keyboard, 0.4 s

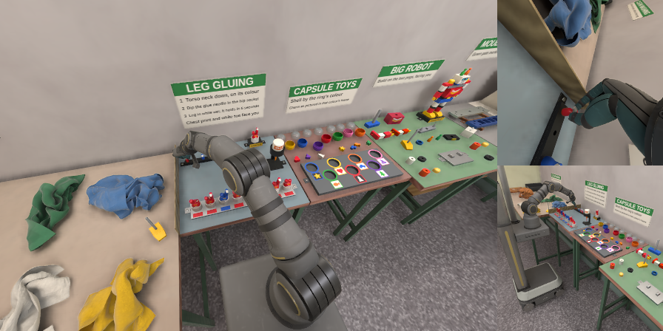R -282 597 583, 3 88 47, -100 0 8, 0, tips 13 30 104, 13 50 105, 5 37 59. Base. Head -15 48. Camera 1442, 0 74 67, 100 0 0

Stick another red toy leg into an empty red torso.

> r42 s1 q1 x1 index 0 -1 1 middle 0 0 -2
